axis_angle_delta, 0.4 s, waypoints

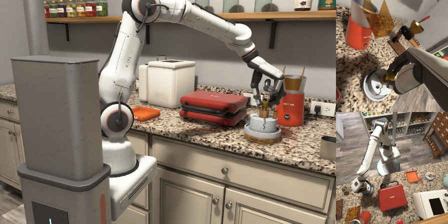R 503 -455 162, 0 0 -100, 25 -97 0, 22, tips 21 46 176, 33 89 178, 9 89 177, -14 59 81, -31 59 73. Base. Camera -655 -477 425, 89 35 -28, 37 -93 1

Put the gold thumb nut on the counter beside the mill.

position: -0.1 0.0 0.6; rotation: -0.02 -0.01 1.00 7.8; gripper: 0.6; thumb: 0.3 3.1 -1.1; index: -0.2 -1.6 -0.6; middle: -0.1 -1.5 -0.6; ring: -0.1 0.2 -0.1; little: 0.0 0.1 -0.1
base: 0.0 0.0 0.0
